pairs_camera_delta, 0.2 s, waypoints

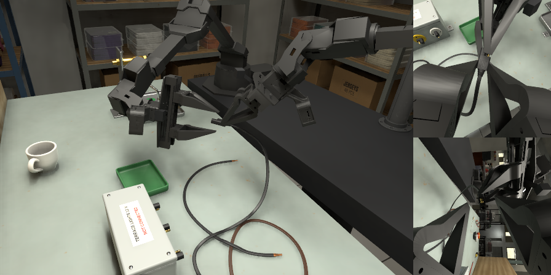R 10 -33 618, 96 22 -19, 14 -93 -35, 40. L 42 -34 615, -67 63 40, 19 -37 91, 16. Camera 1256, 3 -86 -52

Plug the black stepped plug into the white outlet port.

R: position x=+0 y=+0 z=+0 grip=-40 | L: position x=+0 y=+0 z=+0 rotation rx=+0.0 ry=+0.1 rz=+0.0 grip=-10
